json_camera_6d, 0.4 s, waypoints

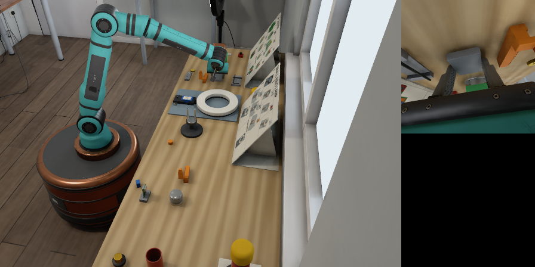R 97 -323 1916, 6 27 96, -99 -6 8, 49. Camera 1029, 0 -76 -65
{"arm": {"position": [0.097, -0.323, 1.916], "rotation": [-0.083, 0.962, -0.260, -0.995, -0.064, 0.079], "gripper": 0.049}}

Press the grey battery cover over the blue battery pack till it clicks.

{"arm": {"position": [0.076, -0.345, 1.862], "rotation": [-0.299, 0.928, -0.221, -0.931, -0.233, 0.282], "gripper": 0.039}}
